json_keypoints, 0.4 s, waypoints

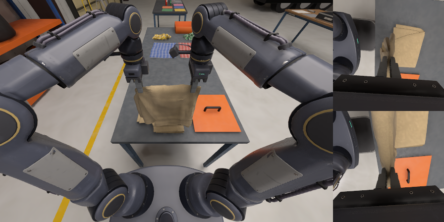R 404 -109 1152, 0 0 -100, 100 0 0, 8. L 403 108 1152, 0 0 -100, 100 0 0, 6. Base. Head 0 52. Camera 47 0 1459, 61 0 -79, 0 -100 0
{"right": {"points": [404.6, -109.1, 1271.6, 390.3, -109.0, 1151.7, 417.9, -109.0, 1151.6]}, "left": {"points": [403.1, 108.3, 1271.6, 416.0, 108.2, 1151.6, 389.6, 108.1, 1151.6]}, "base": [0.0, 0.0, 0.000], "head": [0.000, 0.909]}

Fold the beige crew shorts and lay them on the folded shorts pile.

{"right": {"points": [404.6, -109.1, 1272.0, 392.0, -109.1, 1152.1, 416.3, -109.1, 1152.0]}, "left": {"points": [403.1, 108.4, 1271.9, 415.0, 108.3, 1151.9, 390.6, 108.2, 1152.0]}, "base": [-0.1, 0.1, 0.000]}
